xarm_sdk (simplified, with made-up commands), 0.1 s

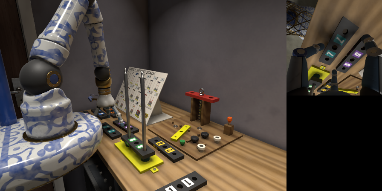R 321 197 53, 0 -1 -100, 100 6 0, 120, tips 0 -38 147, 72 41 146, -72 42 146. Base. Camera 21 -615 431, 52 81 -28, 84 -54 -3
arm.set_servo_cartesian([321.4, 196.5, 52.6, 179.9, 0.3, 93.3])
arm.set_gripper_position(719)
arm.move_thumb(0.0, -37.6, 146.8)
arm.move_index(72.1, 41.5, 146.0)
arm.move_middle(-72.3, 41.9, 145.9)
base.move(0.0, 0.0, 0.0)

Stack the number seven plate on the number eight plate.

arm.set_servo_cartesian([320.5, 196.6, 25.3, 179.9, 0.4, 93.8])
arm.set_gripper_position(725)
arm.move_thumb(0.0, -36.6, 146.8)
arm.move_index(72.9, 41.5, 145.4)
arm.move_middle(-72.6, 41.9, 145.9)
